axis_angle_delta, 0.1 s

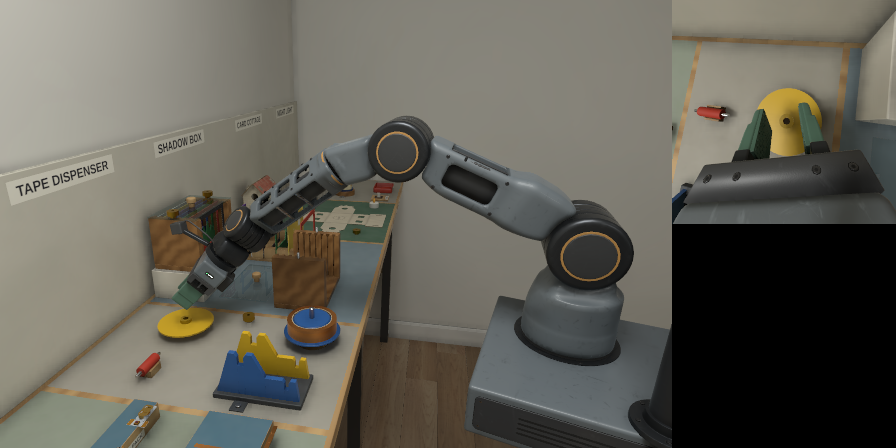R 743 155 930, 60 36 -71, 51 -86 -1, 36. Base. Camera 110 750 1361, 42 -85 -33, -90 -45 0

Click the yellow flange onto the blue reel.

position: 0.1 0.1 -0.4; rotation: -0.32 0.50 -0.81 0.2
base: 0.0 0.0 0.0
